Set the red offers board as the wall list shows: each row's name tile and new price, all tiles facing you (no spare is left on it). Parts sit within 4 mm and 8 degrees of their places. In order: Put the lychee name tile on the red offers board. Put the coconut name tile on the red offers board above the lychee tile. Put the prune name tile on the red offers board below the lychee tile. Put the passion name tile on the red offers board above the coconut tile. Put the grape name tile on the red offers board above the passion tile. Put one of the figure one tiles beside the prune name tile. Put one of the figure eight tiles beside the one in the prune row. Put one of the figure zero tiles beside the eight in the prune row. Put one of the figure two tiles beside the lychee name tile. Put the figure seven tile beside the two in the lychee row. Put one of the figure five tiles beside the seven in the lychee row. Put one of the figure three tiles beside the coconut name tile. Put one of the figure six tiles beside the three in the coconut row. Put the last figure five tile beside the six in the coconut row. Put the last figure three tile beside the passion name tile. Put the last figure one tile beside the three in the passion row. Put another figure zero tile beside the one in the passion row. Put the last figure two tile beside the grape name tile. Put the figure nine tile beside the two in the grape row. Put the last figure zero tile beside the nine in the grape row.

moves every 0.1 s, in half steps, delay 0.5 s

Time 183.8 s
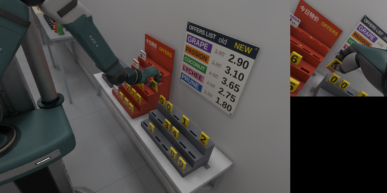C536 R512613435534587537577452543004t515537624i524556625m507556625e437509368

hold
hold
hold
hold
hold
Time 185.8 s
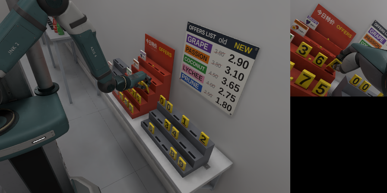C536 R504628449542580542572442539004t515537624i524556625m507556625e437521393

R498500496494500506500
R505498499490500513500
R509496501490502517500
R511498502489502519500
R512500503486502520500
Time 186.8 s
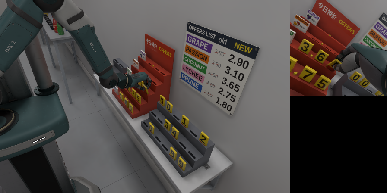C536 R504629448532588535579455542004t515537624i524555625m507556625e435518392

R499510506501494487500
R499504502501498494500
hold
hold
Rt500507498i499495499m500497499
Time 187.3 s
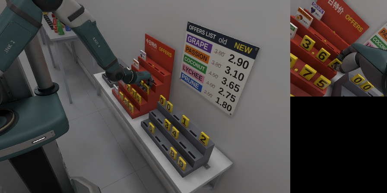C536 R506631450526593525578464551004t515537624i524556625m507556625e434517392

Rt500502499i500498499m500499499
R498502499t500499500i500501500m500501500
R498498499t500497500i500503500m500503500
R498484499t500495500i500505500m500505500
R498468499t500492500i500508499m500508500
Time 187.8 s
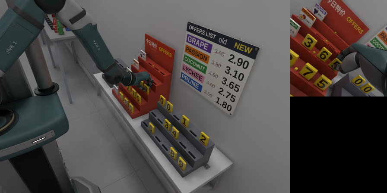C536 R506632451530592526576460552004t516537624i524557626m507556625e435519393

R499456497t500495500i500505499m500506500
R497454489i500503500
R486476460499504497500
R478502430498506496500
R478530418498508496500
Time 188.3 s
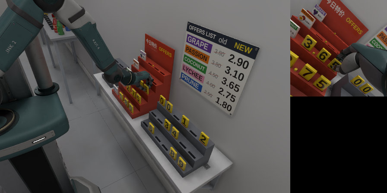C536 R505630451530592526576460552012t516533624i524560626m507560625e434518392

R486546425498508496500
R495546444498508496500
R503536463
R503520479
hold
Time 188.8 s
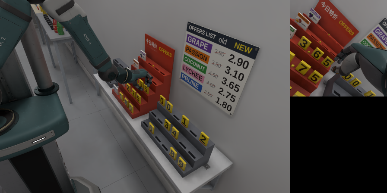C536 R503625440533591524577459550021t516529624i524565626m507565625e430512387

R501500498500500500500
hold
R500500500
B505500500
B516500500
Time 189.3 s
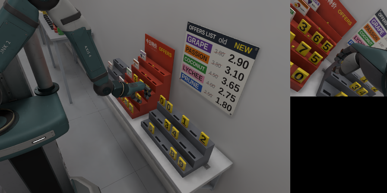C536 R502633430536591522578458546021t516529624i524565626m507565625e435515385

B531500500
B545500500
B555500500
B558500500
B556500500
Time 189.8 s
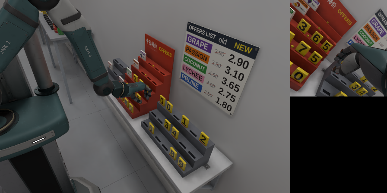C536 R502633429536591522578458546021t516529624i524565626m507565625e436515385

B549500500
B538500500
B523500500
hold
hold
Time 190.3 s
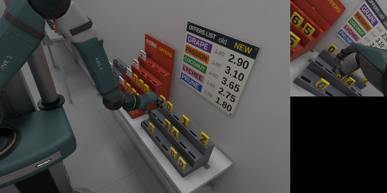C536 R516633407536591522578458546021t516529624i524565626m507565625e448515365

hold
hold
hold
hold
hold
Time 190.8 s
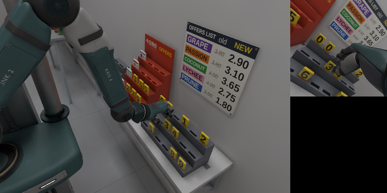C536 R523633395536591522578458546021t516529624i524565626m507565625e456515351

hold
R514506508
R526514515
R529526514
R520534509
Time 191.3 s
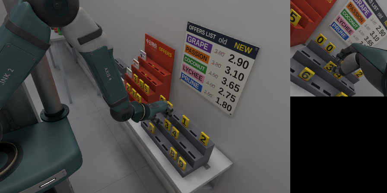C536 R523633395536591522578458546021t516529624i524565626m507565625e456515351

R509538505
R503536502
R500524500
hold
hold
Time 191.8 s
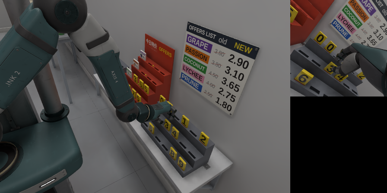C536 R527637398536591522578458546021t516529624i524565626m507565625e459519353

hold
hold
hold
Rt499505500i500494500m500495500
hold
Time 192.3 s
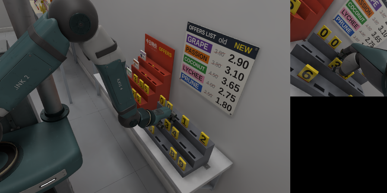C536 R528644398536591522578458546021t516529624i524565626m507565625e464524355

Ri500494500m500495500
Rt500504500i500494500m500495500
Rt500504500i500494500m500495500
Rt500504500i500494500m500495500
Rt500499500i499498499
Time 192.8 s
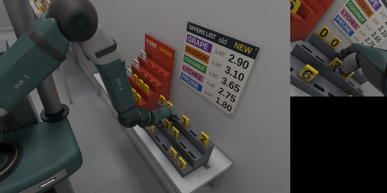C536 R528643398536591522578458546016t515531624i524562626m507563625e464524355

Rt501504499i499497499m499499499
Rt501509497i499496498m499498498
Rt501513496i499495498m499497498
R500496500t501511496i499494498
R498486499t501511497m500496498
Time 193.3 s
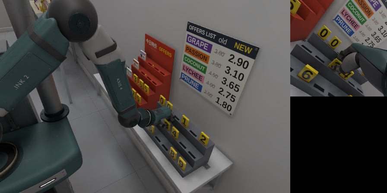C536 R528643398536591522578458546006t515535625i525555626m507556626e464524355

R497472498
R491466495
R488460493503502499500
R490446494507504500500
R493428500509504501500
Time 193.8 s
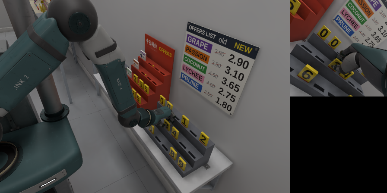C536 R528643398536591522578458546004t515536624i524555626m506556625e464524355

R492422525512500500500
R489426554512494500500
R491436571512492500500
R492446574511492502500
R497466561509494501500
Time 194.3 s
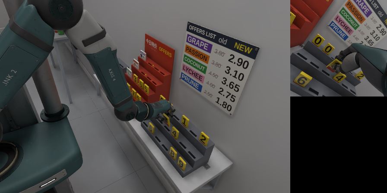C536 R526631397536590524579456544004t515536624i524554626m506556625e458517352

R500484544507496500500
R501496526
hold
hold
R500498500500500500500
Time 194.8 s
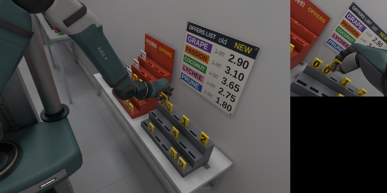C536 R524614412535587534577453543004t515536624i524554626m506556625e447509350

R500500500
B499500500
B493500500
B482500500
B469500500
B457500500
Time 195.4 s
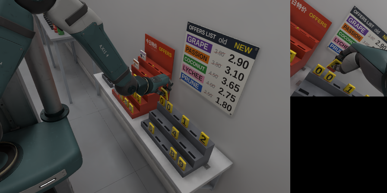C536 R524613417534586537576452543004t515536624i524554626m506556625e447509352

B447500501
B440500501
B436500501
B434500500
B436500500
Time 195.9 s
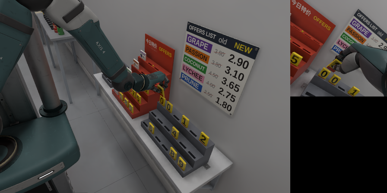C536 R519613424534586537576452543004t515536624i524554626m506556625e443509358

B440500500
B447500501
B456500500
Ri498494498m500497499 B468500500
B480500500
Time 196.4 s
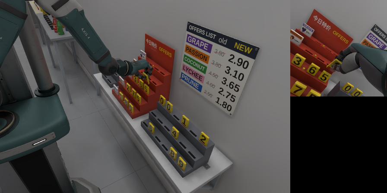C536 R503613452534586537576452543004t515536624i524554626m506556625e427509384

hold
hold
hold
hold
hold
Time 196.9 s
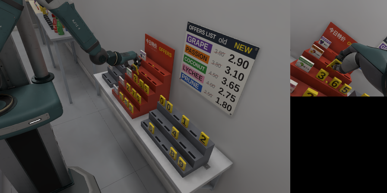C536 R490613472534586537576452543004t515536624i524554626m506556625e414509406

hold
hold
R508486507
R518474517503500499500
R536474530506500497500
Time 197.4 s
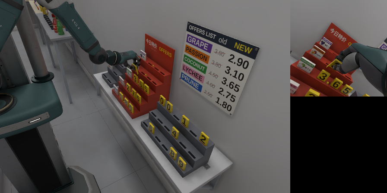C536 R490613473534586537576452543004t514536624i524554626m507556625e413509408

R547486534507502495500
R539516528506502497500
R522540513504502498500
R507540504504500498500
R500526500
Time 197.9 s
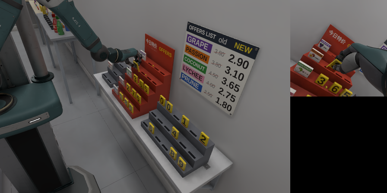C536 R492610475534586538576451542004t514536624i524554626m507556625e412509408

R497514498
R496508495500500500500
R494504494
R493504496
R491502495
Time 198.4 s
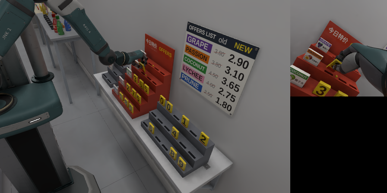C536 R500616481537583542575447539004t514536624i524554626m507556625e419516413

R493502496
R499500497496500507500
R505500499490500513500
R510498499488502516500t502512496i499495498
R510498499489502519500
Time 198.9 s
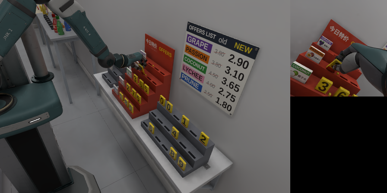C536 R498618480537583542575447539004t514536624i524554626m507556625e420517413

R511500504486502520500
R511504509484500519500
R510508510485496510500
R506510510490492497500
R503512511495490485500
